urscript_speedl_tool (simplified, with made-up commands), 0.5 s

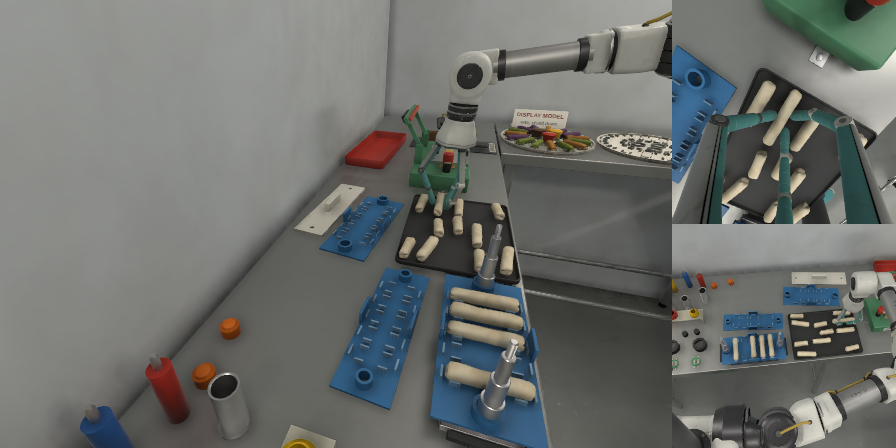R 252 390 741, -5 100 2, 94 5 -34, 23, tips 0 -19 199, 15 9 199, -14 10 199. Base. Camera 414, -1 52 86, 100 2 0

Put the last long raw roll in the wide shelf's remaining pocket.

speedl(in_tool([-0.134, 0.020, -0.137, 0.00, 0.02, 0.36]), a=5)
rq_move(245)
set_thumb([0.000, 0.000, 0.000])
set_index([-0.003, -0.001, 0.000])
set_middle([0.000, 0.000, 0.000])
set_base([0.000, 0.000, 0.000])
